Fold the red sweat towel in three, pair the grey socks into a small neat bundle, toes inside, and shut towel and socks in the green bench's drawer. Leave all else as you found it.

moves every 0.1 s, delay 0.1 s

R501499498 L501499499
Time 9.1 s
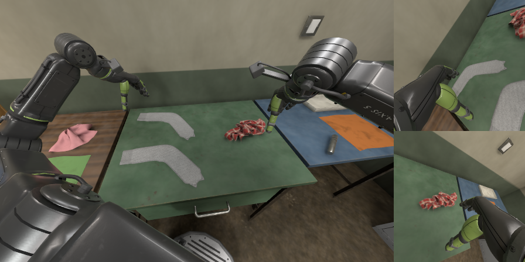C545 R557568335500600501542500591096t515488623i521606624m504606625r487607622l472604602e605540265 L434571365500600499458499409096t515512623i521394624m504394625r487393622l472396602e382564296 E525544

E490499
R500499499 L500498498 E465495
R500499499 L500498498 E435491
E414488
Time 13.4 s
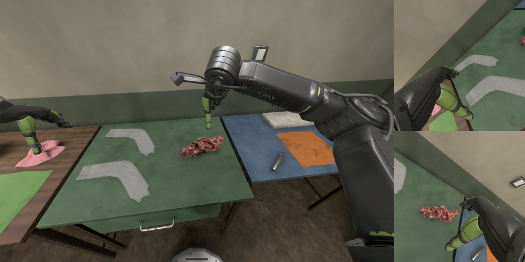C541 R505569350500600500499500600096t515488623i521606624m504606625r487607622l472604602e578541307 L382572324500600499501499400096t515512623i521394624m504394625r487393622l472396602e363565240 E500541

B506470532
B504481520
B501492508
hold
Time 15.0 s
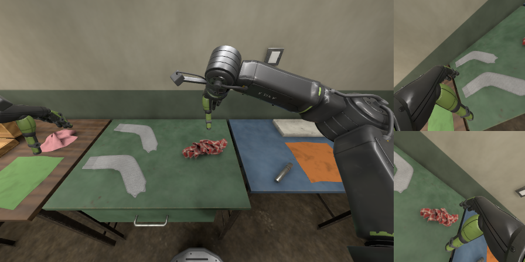C541 R506568350500600500499500600096t515488623i521606624m504606625r487607622l472604602e579541307 L382572324500600499501499400096t515512623i521394624m504394625r487400622l472398603e365565240 E500541

Lr502540448l506552460
Lr502514464l504525456
Lr501501487
hold
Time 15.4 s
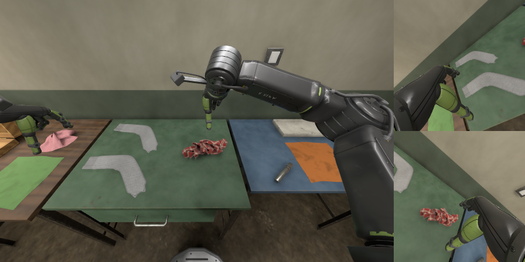C541 R506568350500600500499500600096t515488623i521606624m504606625r487607622l472604602e579541307 L382572324500600499501499400096t515512623i523394624m506394625r490460572l479462571e365565240 E500541

Lr500499496l500500495
Rr500499500 Lr500500498l501500498
Ri501500500m501500500r500480501l501492504 Lr500500498l500500498
Ri502500500m502500500r501448487l503463506 Lr500500499
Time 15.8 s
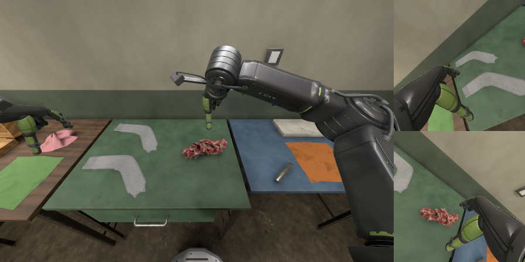C541 R506569350500600500499500600096t515488623i521606624m504606625r487606622l472604602e579541307 L382572324500600499501499400096t515512623i523394624m506394625r490460567l479462561e365565240 E500541

Ri502500500r502438457l507439486
Rr502460447l506448460
Rl504475456
Rr501499488
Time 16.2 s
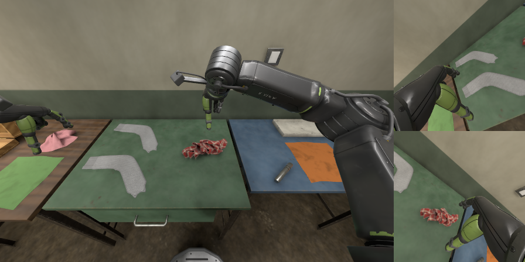C541 R506569350500600500499500600096t515488623i523605624m506606625r489540582l478542589e579541307 L382572324500600499501499400096t515512623i523394624m506394625r490460566l478462560e365565240 E500541

Rr500500498
Rr500500498
Rr500500498l501500498 L502501500
Rr500500498 L503506502499502498500
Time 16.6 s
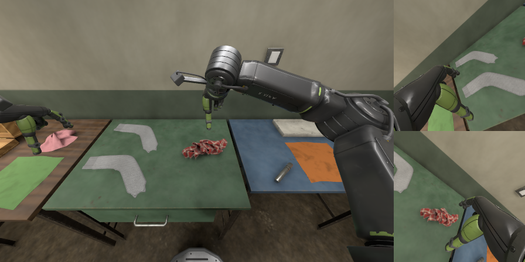C541 R506568350500600500499500600096t515488623i523606624m506606625r490540569l479538563e579541307 L382572324500600499501499400096t515512623i523394624m506394625r490460566l478462560e365565240 E500541

Rr500500498l500500498 L505513506499504496500e503512508
L509521510498506494500e505521512
Rl500500499 L514529515497508492500e507524515
L521535519497511491500e510527520
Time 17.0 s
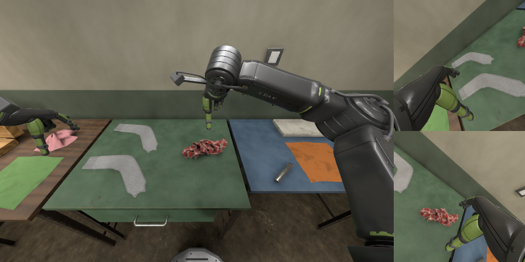C541 R506568350500600500499500600096t515488623i523606624m506606625r490540566l479539561e579541307 L385578327506600497495498400096t515512623i523394624m506394625r490460566l478462560e366570243 E500541

L530539523498514490500e514530525
L541542527498516490500
L552542530498519490500
L564539531499521491500e528526541
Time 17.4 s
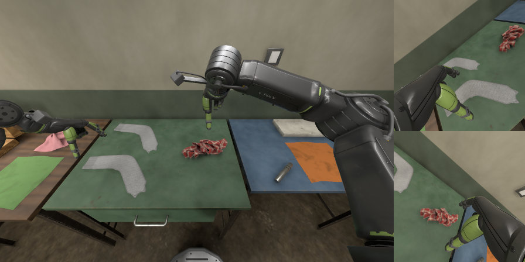C541 R506568350500600500499500600096t515488623i523606624m506606625r490540566l479539560e579541307 L397595337519598490475495403096t515512623i523394624m506394625r490460566l478462560e371582253 E500541

L574535530500523493500e531520543
L581530527501525495500e535514545
L586525523503526496500e540511545
L587519518504526498500e542505543
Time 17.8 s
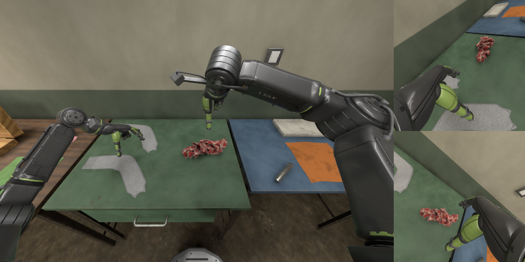C541 R506568350500600500499500600096t515488623i523606624m506606625r490540566l479539560e579541307 L427611349525595481444498417096t515512623i523394624m506394625r490460566l478462560e385591272 E500541

L585515512505525501500e542499541
L579510508506524502500e541494537
L571507504507522503500e539491532
L562504501507519504500e536489527
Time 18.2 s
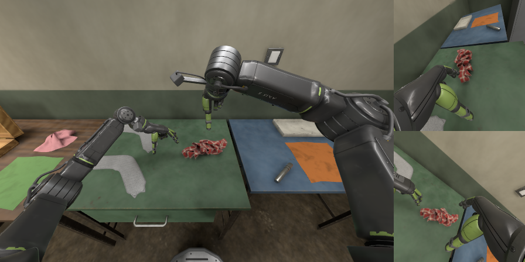C541 R506569350500600500499500600096t515488623i523606624m506606625r490540566l479539560e578541307 L463619356517596478417503444096t515512623i523394624m506394625r490460566l478462560e402591289 E500541

L551503499507516505500e531488522
L539502498506513504500e526489517
L527500497504510503500e520493511
L517499498503506502500e513495507
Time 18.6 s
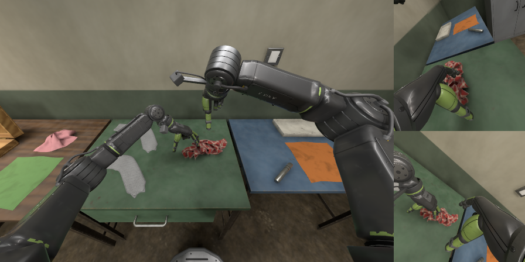C541 R506569350500600500499500600096t515488623i523606624m506606625r490540566l479539560e578541307 L485621357506599484405501467096t515512623i523394624m506394625r490460566l478462560e415586299 E500541

L508500498e506497504
hold
L499498499
hold
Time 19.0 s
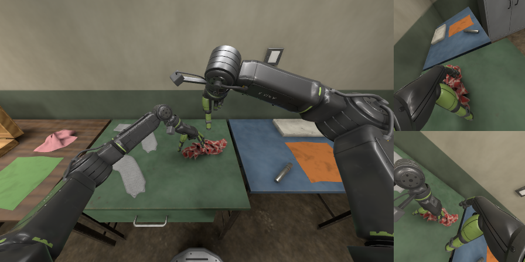C541 R506568350500600500499500600096t515488623i523606624m506606625r490540566l479539560e578541307 L489621356503599487404500473096t515512623i523394624m506394625r490460566l478462560e418585301 E500541

hold
L500499499500501500500
hold
R499500498499500501500
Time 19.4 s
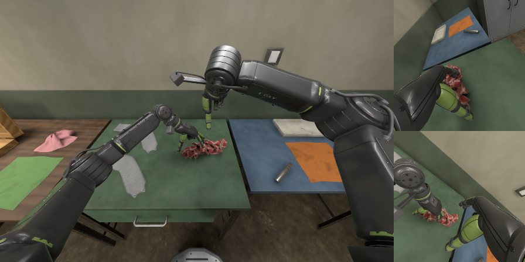C541 R506568350500600500499500600096t515488623i523606624m506606625r490540566l479539560e578541307 L489621357504599486404500473096t515512623i523394624m506394625r490460566l478462560e418585301 E500541

R497501497498500503500
R494503496496501506500
R490505494494502509500e502504500
R486507491491502512500e502504500
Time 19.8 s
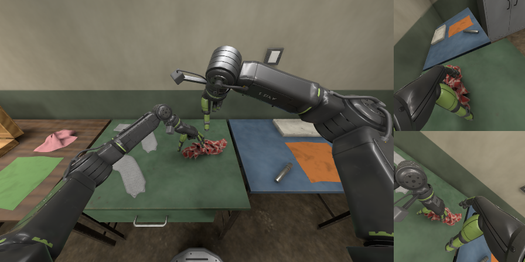C541 R503570349494600496500504600096t515488623i523606624m506606625r490540566l479539560e578542307 L489621357504599486404500473096t515512623i523394624m506394625r490460566l478462560e418585301 E500541

R483507489489503516500e503507500
R480506488486505519500e503509500
R478505486483506521500e503511500
R476502485480508524500e503511500
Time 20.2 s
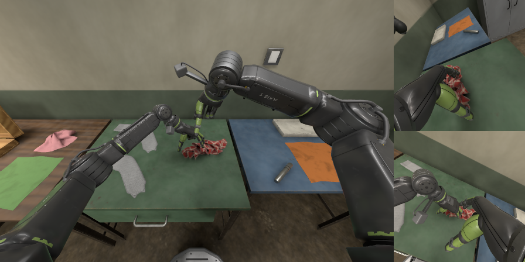C541 R495573344469593479502523597096t515488623i523606624m506606625r490540566l479539560e579545307 L489621357504599486404500473096t515512623i523394624m506394625r490460566l478462560e418585301 E500541

R474497484477510526500e503513500
R473491485474512528500e503515500
R473486486471513530500e505517499 Le502499501
R475479490467516531500e505517499
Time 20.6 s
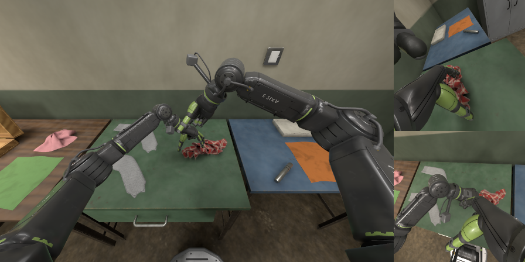C541 R482570336433561458501557582096t515488623i523606624m506606625r490540566l479539560e581550307 L489621357504599486404500473096t515512623i523394624m506394625r490460566l478462560e418585301 E500541

R480473496463518532500e505519498
R485467504459519532500e506519497
R491463513456520532500e505518497
R498462523452521533500e506519496
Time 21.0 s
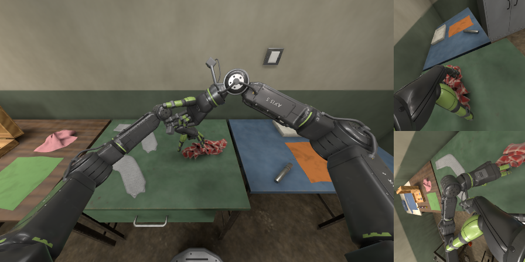C541 R473556337407499463483590541096t515488623i523606624m506606625r490540566l479539560e584557306 L489621357504599486404500473096t515512623i523394624m506394625r490460566l478462560e418584301 E500541

R508463533448521534500e507518495
R518469543445521534500e507521494
R528477552443520533500e505522494
R536488559441519534500e505522493
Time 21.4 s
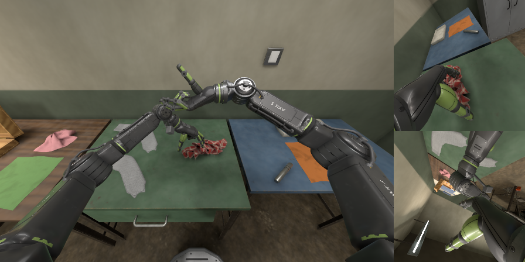C541 R478539355419444517442579481096t515488623i523606624m506606625r490540566l479539560e587564303 L489621357504599486404500473096t515512623i523394624m506394625r490460566l478462560e418585301 E500541

R543500564439519536500e505519493
R549514567438520538500
R550527566438521538500
R546537558441520537500
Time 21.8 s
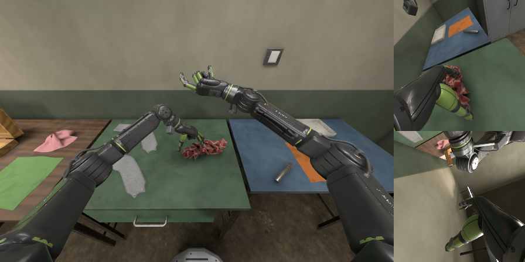C541 R498542386463461584408506462096t515488623i523606624m506606625r490540566l479539560e589572300 L489621357504599486404500473096t515512623i523394624m506394625r490460566l478462560e418585301 E500541

R540543548446521535500
R534546537451521533500
R530549527455521531500e491504504
R528551517457522530500e492502504
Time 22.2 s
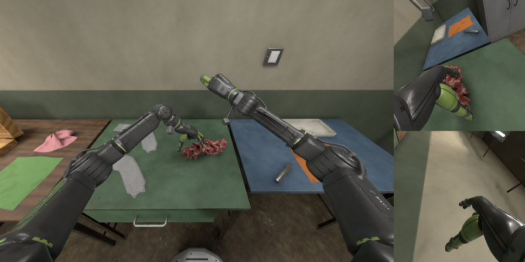C541 R516564407495527596417445511096t515488623i523606624m506606625r490540566l479539560e588576300 L489621356504599486404500473096t515512623i523394624m506394625r490460566l478462560e418585301 E500541

R525552509459523529500e492500504
R521551501462523527500e491501504
R518549495466524524500e491502504
R516546490469524521500e492501504
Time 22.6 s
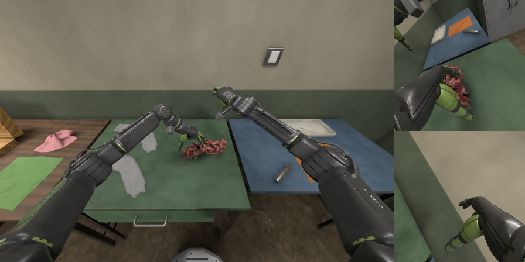C541 R527589409500576565456442569096t515488623i523606624m506606625r490540566l479539560e585576301 L489621356504599487404500473096t515512623i523394624m506394625r490460566l478462560e418585301 E500541

R515541486472523518500e492501504
R514535484475523514500e492500503
R512532483478522511500e492500503
R511527483482520508500e492501504
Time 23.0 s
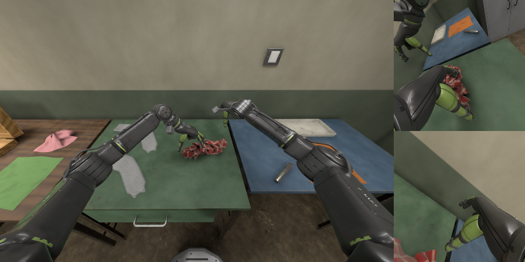C541 R533607402495595530497470595096t515488623i523606624m506606625r490540566l479539560e583577302 L489621356504599487404500473096t515512623i523394624m506394625r490460566l478462560e418585301 E500541

R511523484485518505500e493501503
R510518485487516503500e493500503
R508514487489514502500e493500502
R506510489492512502500e494500502
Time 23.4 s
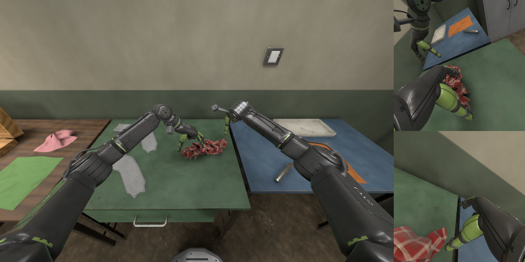C541 R538617395493599510524492597096t515488623i523606624m506606625r490540566l479539560e581578303 L489621356504599486404500473096t515512623i523394624m506394625r490460566l478462560e418585301 E500541

R505508491494509501500
R504505493496506500500
R502502495498503500500
hold
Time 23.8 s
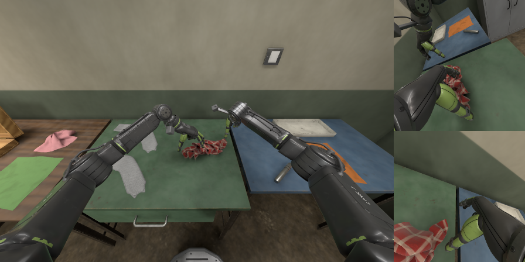C541 R540621392492600503536500593096t515488623i523606624m506606625r490540566l479539560e580578303 L489621356504599486404500473096t515512623i523394624m506394625r490460566l478462560e418585301 E500541

hold
R500499499500500500500
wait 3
R499497498
hold
hold
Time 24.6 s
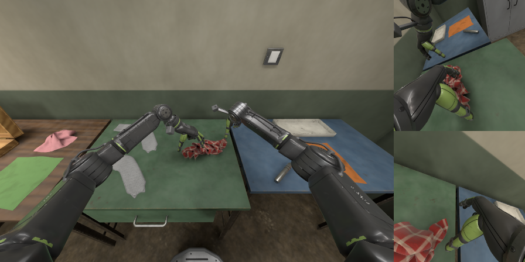C541 R540621392492600503536500593096t515488623i523606624m506606625r490540566l479539560e580578303 L489621356504599486404500473096t515512623i523394624m506394625r490460566l478462560e418585301 E500541

hold
R500500499t500505501i500492501m500494500 L501500499t500495501i500507501m500506500
R500501500t500512501i500485501m500488500 L502501500501501500500t500488501i500515501m500512500
R499504501t500513501i501486501m500488500 L503503501501502500500t500487501i501514501m500512500
R499506502t500513500i501489500m500488500 L504505501501503500500t500487500i501511500m500512500
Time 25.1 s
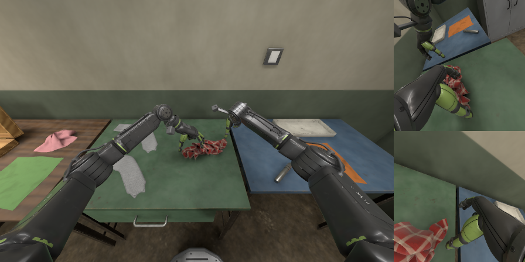C541 R540621392492600503536500593090t515494624i523597626m506600625r490540566l479539560e580578303 L490621357503599487403500474090t515506624i523403626m506400625r490460566l478462560e418585301 E500541

R498508503t500512500i500489500m500488500 L505506502501504500500t500488500i500511500m500512500
R498508503t500513500i500490500m500488500 L505506503501504500500t500487500i500511500m500512500
R498509503t500505500i500496500m501494500 L506506503502504500500t500487500i500511500m500512500
R499509502t500504500i500497500m501495500 L505506502502505500500t500489500i500512500m501512500
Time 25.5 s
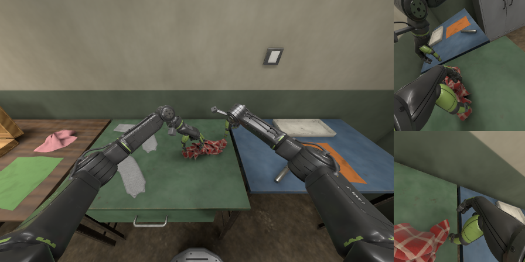C541 R539625393492600503536500593058t515510624i524582626m506584625r490540566l479539560e577579304 L492624358503599488402500479058t515490624i524418626m506416625r490460566l478462560e422585302 E500541

R499508502t500499500i500499500m500499500 L505506502501505501500t500491500i500506500m501512500
R498508503t500507499i500495499m500496499r500500499l500501499 L505506502501504501500t500492500i500506500m500505500
R498508503t500503500i500499500m500498500r500501500 L505505502502504500500t500497500m500504500
R498507502t500509499i500495499m500495499r500500499l500500499 L505505502502504500500t500501500i500502500m500501500
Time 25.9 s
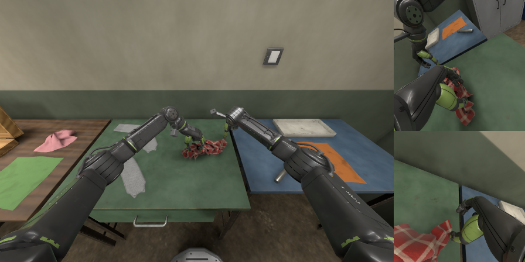C541 R539629395492600503536500593050t515514624i524578625m506580625r490540566l479539560e575581304 L494627360501599490401500486034t515478624i524429626m507430625r490460566l478462560e426585303 E500541

R500505501t500499500i500501500m500500501r500500501 L503503501t500496499i500504499m500505499r500500499l500499499
R499502501m500501500 L502502500501501500500t500500499i500501500m500501500r499500500
Rl500500501 Lt500495499i500503499m500502499r500500499
Lt500500501i500499500m500499500r500500501
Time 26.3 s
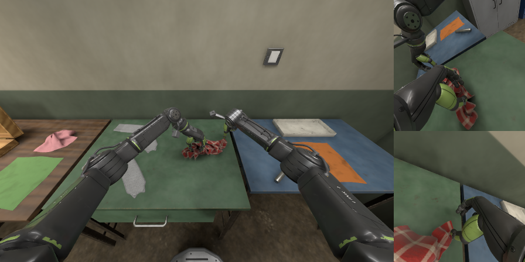C541 R539632396492600503536500593045t515517624i524577625m506578625r490540566l478539559e573582304 L496629361501600491401500489027t515475624i524433625m506433625r490460566l478461559e429585304 E500541

Lt500500501
Rl501500500
L500499499
hold
Lr500500499
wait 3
